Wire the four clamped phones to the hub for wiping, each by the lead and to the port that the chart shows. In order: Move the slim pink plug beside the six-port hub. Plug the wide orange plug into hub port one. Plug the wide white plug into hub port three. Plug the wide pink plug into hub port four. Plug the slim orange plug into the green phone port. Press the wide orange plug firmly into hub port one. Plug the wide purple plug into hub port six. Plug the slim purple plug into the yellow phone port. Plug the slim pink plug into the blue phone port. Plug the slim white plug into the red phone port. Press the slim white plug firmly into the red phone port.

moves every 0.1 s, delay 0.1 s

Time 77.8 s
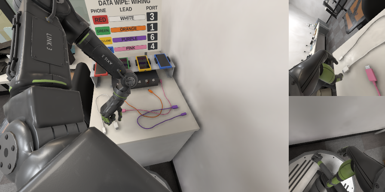C550 R550752200462582544571556457096t515488623i521606624m504606625r487607622l472604602e541626184 L466623316513595473591500542021t516478624i515428626m506456574r490460566l479461560e442517337 E537550

L501501499
hold
hold
L500500501501500500500
L500502503
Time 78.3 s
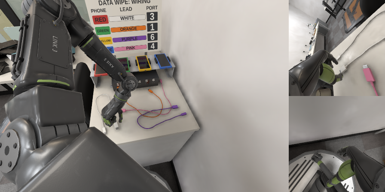C550 R550752200462581544571556457096t515488623i521606624m504606625r487607622l472604602e541626184 L466626317513596473591499542021t516478624i515428626m506456574r490460566l479461560e443519338 E537550

L501504503501500500500
L501506503502500500500
L501508502
L501509501
L501508500
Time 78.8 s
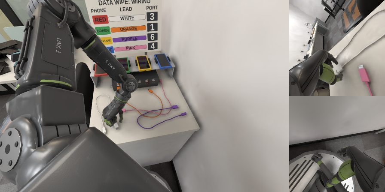C550 R550752200462581544571556457096t515488623i521606624m504606625r487607622l472604602e541626184 L466630318513596476591498542021t516478624i515428626m506456574r490460566l479461560e445520339 E537550

L501506499
L501503499
hold
Lt499500500i500501499
hold
L501502500t499496501i500506500
L500501500500500500500t500496500i501504500
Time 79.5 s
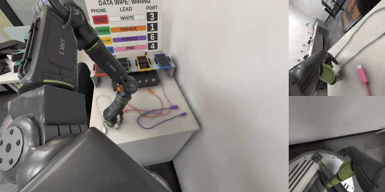C550 R550752200462581544571556457096t515488623i521606624m504606625r487607622l472604602e541626184 L466631319512596476591499542021t515478624i515428625m506456574r490460566l479461560e446522340 E537550

L500501500i500504500
Lt501494500i501506500
L501502501
hold
Lt501494500i501508500
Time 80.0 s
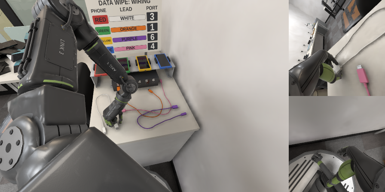C550 R550752200462581544571556457096t515488623i521606624m504606625r487607622l472604602e541626184 L466631319512596475591499542015t514473625i515430626m506456574r490460566l479461560e446522340 E537550

Lt501494499i501508499
Lt501494499i501509499
Lt500495500i501510499
hold
Lt500497500i501510499
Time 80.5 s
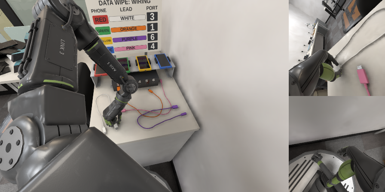C550 R550752200462581544571556457096t515488623i521606624m504606625r487607622l472604602e541626184 L466631319512596475591500542006t515466624i515434626m506456574r490460566l479461560e446522340 E537550

Lt501495498i502512497
Lt502481493i504525491m500500498r500499498l500500498
Lt504469486i507536483m500500497r500500497
Lt504465482i508538480l501500497
Li508538480m500500497r500500497l501499497
